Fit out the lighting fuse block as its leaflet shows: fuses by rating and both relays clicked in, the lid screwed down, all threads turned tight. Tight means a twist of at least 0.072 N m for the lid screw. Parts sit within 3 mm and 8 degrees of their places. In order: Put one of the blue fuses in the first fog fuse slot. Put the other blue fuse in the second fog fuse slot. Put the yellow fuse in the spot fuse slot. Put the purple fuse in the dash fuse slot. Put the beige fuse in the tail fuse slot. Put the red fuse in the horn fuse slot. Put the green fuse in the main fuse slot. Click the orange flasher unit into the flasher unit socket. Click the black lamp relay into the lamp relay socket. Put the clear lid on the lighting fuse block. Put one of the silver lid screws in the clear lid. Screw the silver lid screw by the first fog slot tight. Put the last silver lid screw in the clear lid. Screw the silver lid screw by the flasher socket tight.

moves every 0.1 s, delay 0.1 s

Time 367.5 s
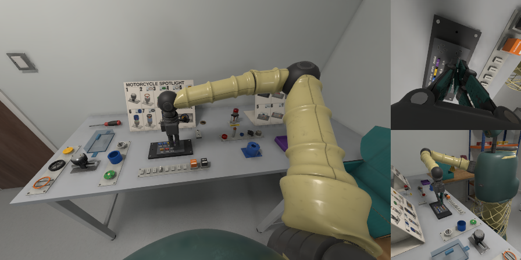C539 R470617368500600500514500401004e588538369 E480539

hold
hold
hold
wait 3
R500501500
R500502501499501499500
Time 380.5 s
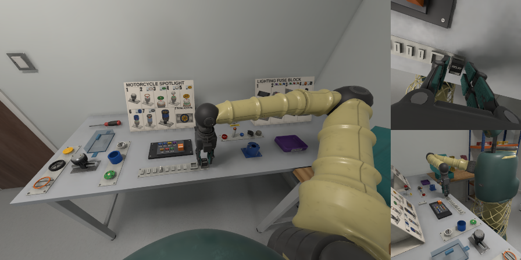C539 R506619346500600500599500513036e626553351 E480539

hold
hold
R499500500500499500482
hold
hold
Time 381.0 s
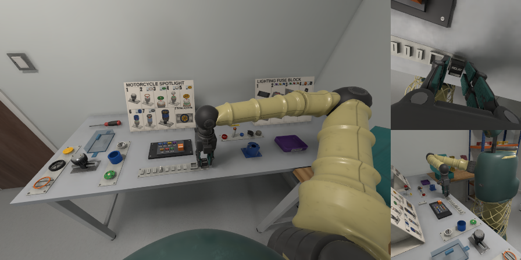C539 R506620346500600500599500514032e626553352 E480539

hold
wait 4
R500492500
R500483500
R499475500
R496472503
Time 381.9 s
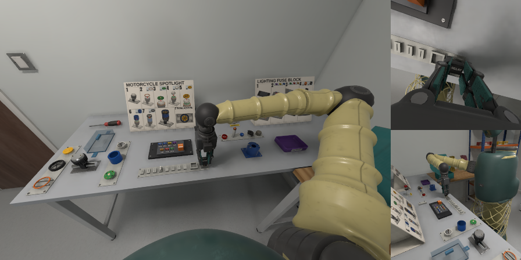C539 R506617346500600500599500514027e626552351 E480539

R486479515e486489507
R474488528e474493517
R466496536
R463499539
R463499539
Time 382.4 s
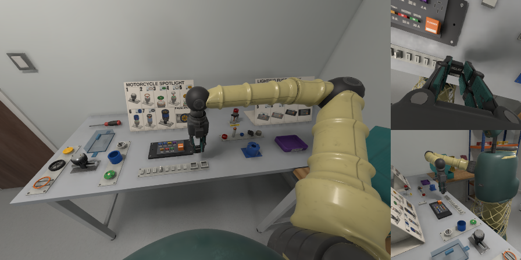C539 R496607356501600499599500514027e616546356 E480539

R464500539
R467501536e467501517
R471502532
R480509522
R489517512
